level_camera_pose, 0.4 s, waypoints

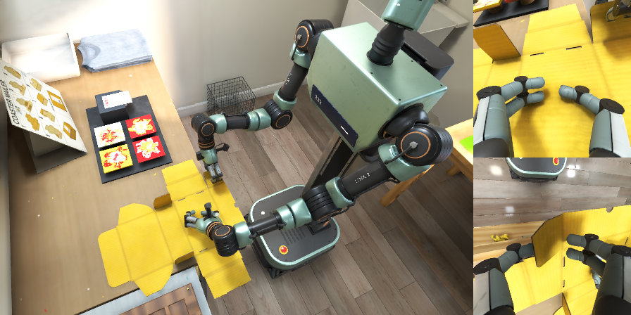R -22 1001 608, 16 94 -32, 41 -35 -84, 40, tips 0 -29 130, 12 28 131, -12 28 131. L -70 1016 458, -43 62 65, 90 23 37, 19, tips 0 18 129, 12 -18 131, -12 -19 131. Base. Camera 1028, 6 82 58, 100 -7 0
R495750402516594468541465416040t500500500i500500500m500500500 L482754364457562565590523537019t500500500i500500500m500500500 B500500500

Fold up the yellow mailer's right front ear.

R497744396522587456538451422040 L484759365456562565590525537027t500507504m500499502
